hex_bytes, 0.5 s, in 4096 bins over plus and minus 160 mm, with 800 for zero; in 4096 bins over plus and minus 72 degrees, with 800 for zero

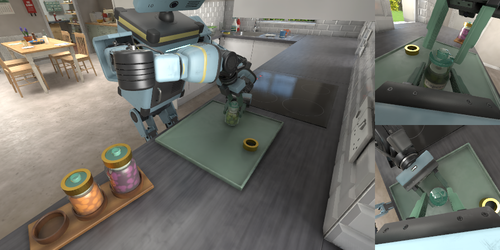R 197 355 686, 37 88 28, 59 2 -81, 47. L 193 414 684, -42 26 -87, -90 0 44, 59. Base. Camera 1381, -1 57 82, 100 2 0

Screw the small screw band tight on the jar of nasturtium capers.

83F8057808008008005CE80080080080080080084A800800800
